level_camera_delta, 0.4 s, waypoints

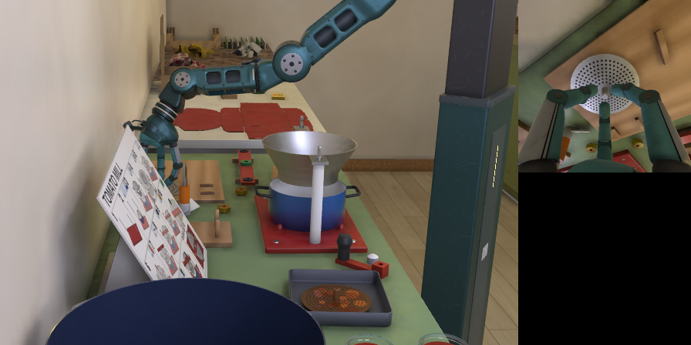R -231 557 1730, 0 100 0, 83 0 56, 26, tips 0 -21 152, 18 10 152, -19 11 153. Base. Camera 1356, 1 30 96, 100 -2 0

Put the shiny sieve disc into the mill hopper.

R501506500500500500501t500500500i500499500m500500500 B500500500
